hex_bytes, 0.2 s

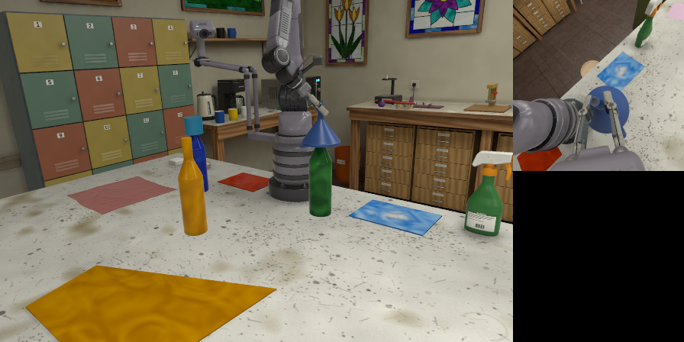R 181 156 1086, 65 74 18, 27 0 -96, 16. Camera 481, -1 29 96, 100 5 0

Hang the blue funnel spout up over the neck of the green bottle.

7D3803834800800800E3A
